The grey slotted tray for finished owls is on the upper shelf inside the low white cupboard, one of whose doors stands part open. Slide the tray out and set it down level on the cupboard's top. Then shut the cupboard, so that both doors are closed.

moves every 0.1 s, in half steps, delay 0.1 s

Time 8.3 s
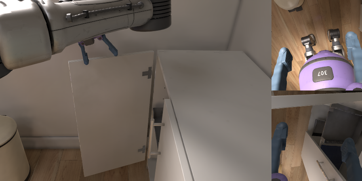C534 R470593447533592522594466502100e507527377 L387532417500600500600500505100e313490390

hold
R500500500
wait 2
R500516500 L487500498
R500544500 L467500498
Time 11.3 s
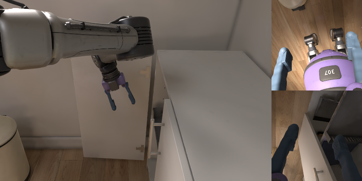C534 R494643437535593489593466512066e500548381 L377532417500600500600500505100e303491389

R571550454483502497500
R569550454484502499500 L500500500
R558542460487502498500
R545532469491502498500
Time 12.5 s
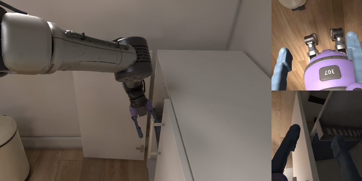C534 R520662420536589471593467516061e499559376 L377532417500600500600500505100e303491389

R530538484
R523536481500500500488
R515536483
R511534484502500500495
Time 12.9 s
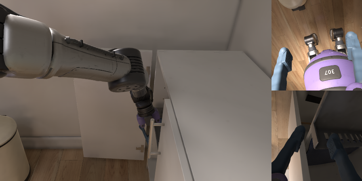C534 R527670416536589471593467516041e495566375 L377532417500600500600500505100e303491389

R507532484
R506526489
R503514493
hold
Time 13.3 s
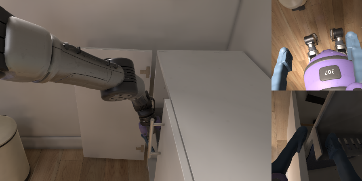C534 R529677413536589471593467516036e490572374 L377532417500600500600500505100e303491389

hold
R500500502500500500464
hold
hold
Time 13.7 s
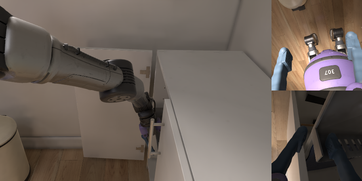C534 R529678413536589471593467516036e489573374 L377532417500600500600500505100e303491389

hold
hold
hold
hold
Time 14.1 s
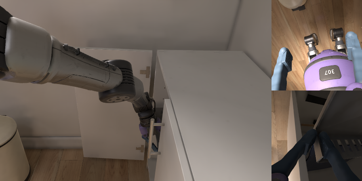C534 R529678413536589471593467515003e489573374 L377532417500600500600500505100e303491389

hold
R474500501
R443498503e516476509
R423498504
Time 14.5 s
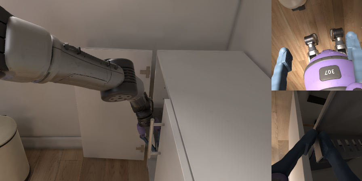C534 R525678413536589471593468515003e491572374 L377532417500600500600500505100e303491389

R417496504
R415492502
R413486504
R413476502
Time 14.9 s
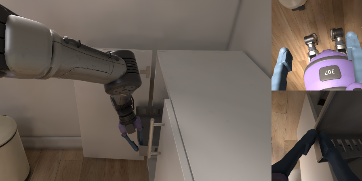C534 R507677413535589471593468516003e492568377 L377532417500600500600500505100e303491389

R413462502
R416450498e507468517
R418442497e505464517
R422434497e507464515
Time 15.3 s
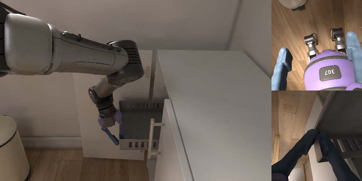C534 R487668414535589471593468516003e493562379 L377532417500600500600500505100e303491389

R424430494e503468516
R426428494e499470516
R424428496e495470517
R424428496
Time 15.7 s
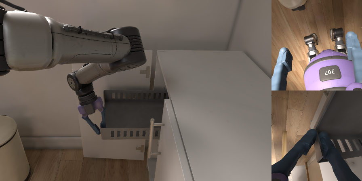C534 R470653413535589471593468516003e494555382 L377532417500600500600500505100e303491389

R424428494
R424428494
R426426496
R432422497
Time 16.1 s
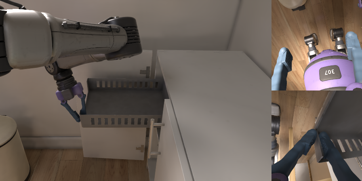C534 R453637412535589471593468516003e492550387 L377532417500600500600500505100e303491389

R438416496e476468525
R450410495e482460522
R465402499e489456516
R480398500
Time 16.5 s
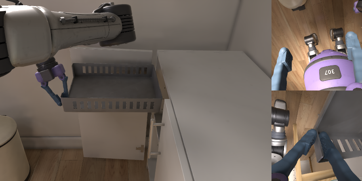C534 R440617411535589471594468516003e488543391 L377532417500600500600500505100e303491389

R492398500e502442508
R498398500e500416508
R500404500e498414502
R500420500e496432501
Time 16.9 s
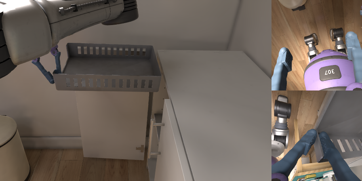C534 R438595411535589471594469516003e489529392 L377532417500600500600500505100e303491389

R500442500e496446499
R500470502e492468502
R500490502
R500498500501500496500
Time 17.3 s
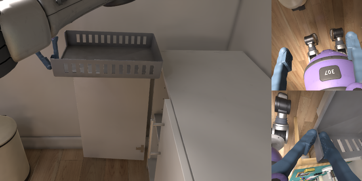C534 R438585411535589471594469516003e489517392 L377532417500600500600500505100e303491389

R500498500503500495500
hold
R504498501503500493500
R527498503503500493500
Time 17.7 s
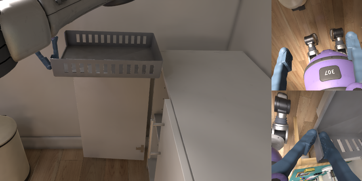C534 R438585410535589471593468516003e489517392 L377532417500600500600500505100e303491389

R552498504
R574498504
R589498505
R595498506e560494450
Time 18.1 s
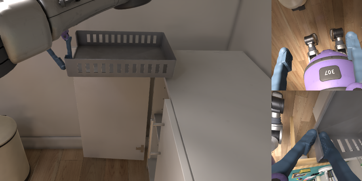C534 R451585411536589471593468516003e496518387 L377532417500600500600500505100e303491389

R597498506e555498449
R597498508e549502450
R597500508e544500451
R595500506e541502449
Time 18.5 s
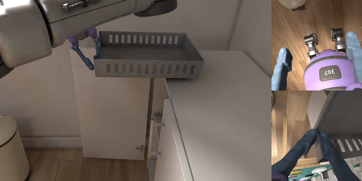C534 R473585412536589471593468516003e509518375 L377532417500600500600500505100e303491389

R595498506e536504452
R597500508e530502456
R597500508e527504458
R597500508e523506461
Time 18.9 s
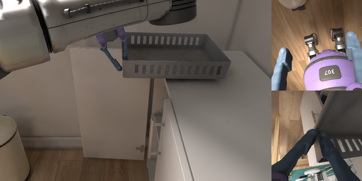C534 R495585413536589471593468516003e516519365 L377532417500600500600500505100e303491389

R597500508e520504464
R597502506e516504468
R595502508
R591502509
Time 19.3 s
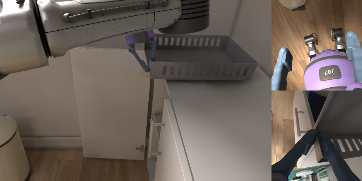C534 R517586414536589470593468516003e521520356 L377532417500600500600500505100e303491389

R583504507
R560512507505500495500
R538522505504500497500
R517526503
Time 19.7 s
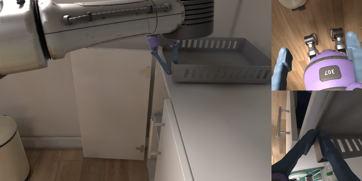C534 R533589415535589471593468516003e522522353 L377532417500600500600500505100e303491389

R503526504502500502526
R498516500
R500506500500498500500
hold
